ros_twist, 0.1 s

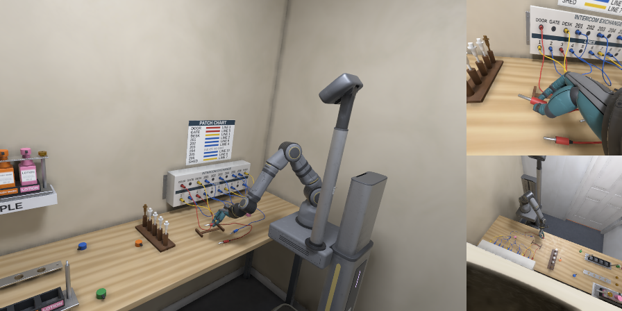R 359 383 105, 25 54 -80, 90 -44 -2, 4, tips 13 27 104, 13 49 106, 5 38 53. Base. Camera -504 1164 777, 68 -68 -26, -68 -73 11

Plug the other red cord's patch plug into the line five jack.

twist: {linear: {x: 0.038, y: -0.050, z: 0.243}, angular: {x: 0.08, y: 0.15, z: -0.54}}
gripper: {position: 0.000}
thumb: {thumb_x: 0.000, thumb_y: 0.019, thumb_z: -0.010}
index: {index_x: 0.000, index_y: -0.011, index_z: -0.010}
middle: {middle_x: 0.000, middle_y: 0.000, middle_z: 0.000}
cmd_vel: {linear: {x: 0.000, y: 0.000}, angular: {z: 0.00}}
